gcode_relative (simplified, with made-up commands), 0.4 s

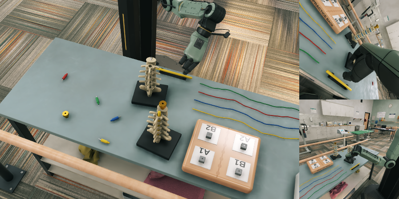R 419 -271 114, -31 -12 -94, 34 -94 1, 23, tips 19 28 149, 20 87 150, 8 52 89, -13 49 80. Base. Camera 867 -1078 1097, -38 46 -81, 77 64 1

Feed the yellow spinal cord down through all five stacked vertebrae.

G91 G1 X7.4 Y27.2 Z-41.3 A-1.1 B4.2 C-0.6 S11.0
M100 (thumb) -0.1 1.2 -0.1
M100 (index) 0.8 -4.0 -0.1
M100 (middle) 0.1 0.7 0.1
M100 (ring) 0.0 -1.0 0.4
